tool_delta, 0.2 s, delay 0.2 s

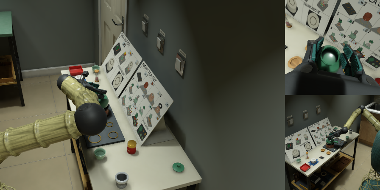R -174 930 1349, 62 55 56, 66 1 -75, 61. Base. Camera 1099, 4 57 82, 100 -7 0

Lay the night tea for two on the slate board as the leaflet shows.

R500500500500500500512 B500500500
